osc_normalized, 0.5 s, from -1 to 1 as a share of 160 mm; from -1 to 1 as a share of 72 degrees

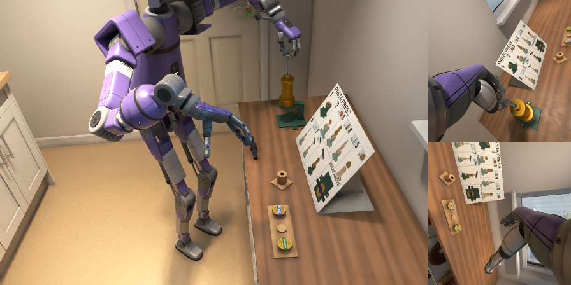R 537 -369 371, 57 -40 -72, 57 82 0, 96, tips 15 -12 123, 21 106 124, 4 106 125, -13 107 122. L 401 298 336, -1 0 -100, -99 10 1, 17, tips 15 -30 124, 24 -62 125, 6 -62 125, -10 -43 56. Base. Camera 1013 -1019 1014, -49 62 -61, 82 56 -9

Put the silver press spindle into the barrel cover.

[0.000, 0.000, 0.000, 0.000, 0.000, 0.000, -1.00, 0.000, 0.000, 0.000, 0.000, 0.000, 0.000, 0.000, 0.000, 0.000, 0.000, 0.000, 0.000, 0.010, 0.001, -0.003, 0.000, 0.000, -0.721, 0.95, 0.000, 0.000, 0.000, 0.000, 0.000, 0.000, 0.000, 0.000, 0.000, 0.000, 0.000, 0.000, 0.000, 0.000, 0.000]
